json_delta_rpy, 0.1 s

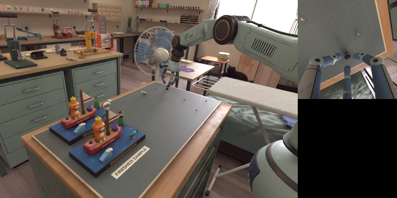R 633 -349 56, 16 2 -99, 57 -82 7, 35, tips 0 -26 146, 22 13 146, -22 13 146. Base. Camera 146 551 433, 51 -74 -44, -80 -60 6

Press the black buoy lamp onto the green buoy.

{"arm": {"position": {"x": 0.9, "y": -0.6, "z": -3.1}, "grip": 0.23, "thumb": {"thumb_x": 0.0, "thumb_y": 2.0, "thumb_z": 0.0}, "index": {"index_x": -1.9, "index_y": -0.8, "index_z": 0.1}, "middle": {"middle_x": 2.0, "middle_y": -1.1, "middle_z": 0.0}}}
